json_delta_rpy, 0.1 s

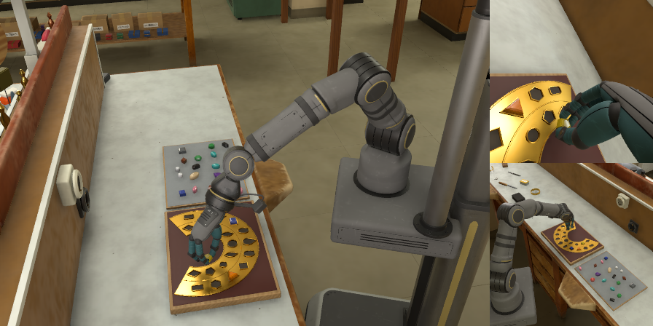R 425 402 46, 0 -1 -100, 59 81 -1, 10, tips 13 27 104, 20 49 105, 6 50 105. Base. Camera 154 1106 808, 20 -79 -57, -97 -23 -3

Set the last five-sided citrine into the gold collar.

{"arm": {"position": {"x": -1.8, "y": 2.5, "z": -1.2}, "rotation": {"roll": 0.0, "pitch": -0.1, "yaw": 1.0}, "grip": 0.00}}
